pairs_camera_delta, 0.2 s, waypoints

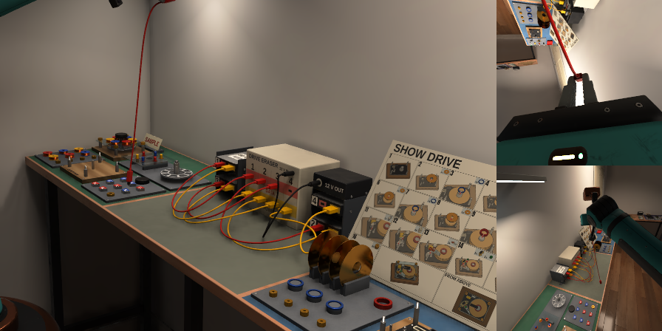R -209 -417 1552, 82 53 -22, 39 -24 89, 13. Camera 576, 3 -96 -27

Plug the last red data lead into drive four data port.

position x=-24 y=+3 z=-18 rotation rx=+0.0 ry=+0.1 rz=+0.3 grip=-13
